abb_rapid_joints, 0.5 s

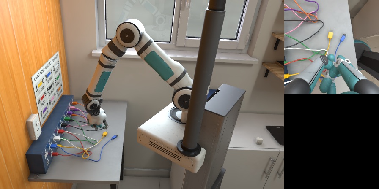R joints -24 41 116 130 -34 95, 524 89 138, 18 -39 -90, -87 37 -33, 22, tips 0 24 109, -23 9 81, 14 19 146, 4 -8 128, -23 -8 146. Torso joints 872. Base. Camera -285 824 944, 51 -71 -48, -80 -60 5
MoveAbsJ [-24.0,40.9,115.6,129.6,-34.1,94.8], vmax, fine, tool0;
g_MoveTo 21.6;
Set_thumb [0.0,23.5,108.8];
Set_index [-22.6,9.0,81.0];
Set_middle [14.3,19.5,146.4];
Set_ring [4.1,-7.8,128.3];
Set_little [-22.9,-7.5,146.1];
Set_torso [872.2];
Set_base [0.0,0.0,0.0];

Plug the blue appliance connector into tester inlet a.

MoveAbsJ [-24.5,56.2,105.7,129.9,-47.7,120.8], vmax, fine, tool0;
g_MoveTo 27.9;
Set_thumb [0.0,28.3,100.2];
Set_index [-19.5,6.9,93.6];
Set_middle [13.8,19.9,146.2];
Set_ring [8.9,-11.6,121.9];
Set_little [-23.2,-7.7,146.3];
Set_base [0.1,0.0,0.0];
